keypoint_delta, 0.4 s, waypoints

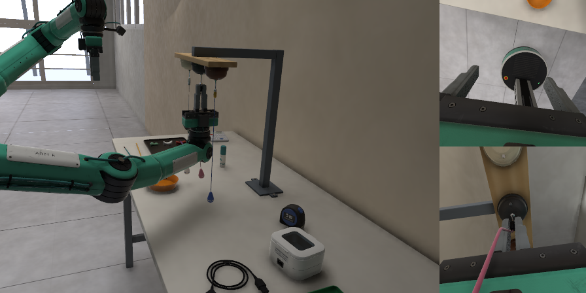R -50 165 1064, -1 -100 0, -94 1 -35, 9. L -404 149 1128, 0 100 0, 39 0 -92, 110. Camera 548, 2 32 95, 100 -5 0

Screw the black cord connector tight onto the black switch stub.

R500500500480501510520500493 L500500500500500500500500500
